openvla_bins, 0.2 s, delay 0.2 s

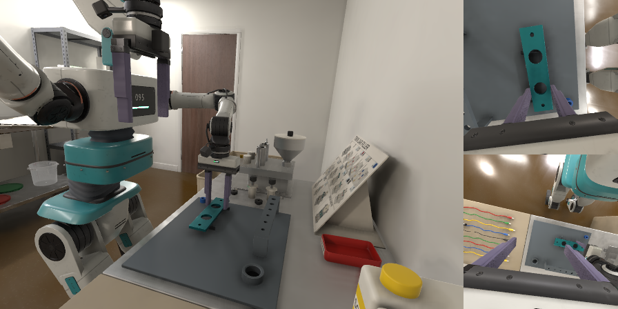R -179 -86 505, -6 97 24, 22 -22 95, 128. L -49 164 806, -6 97 24, -95 -13 28, 52. Base. Camera 394, 6 -97 -24

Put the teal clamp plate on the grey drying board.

128 128 128 128 128 128 255 128 128 128 128 128 128 83 128 128 128
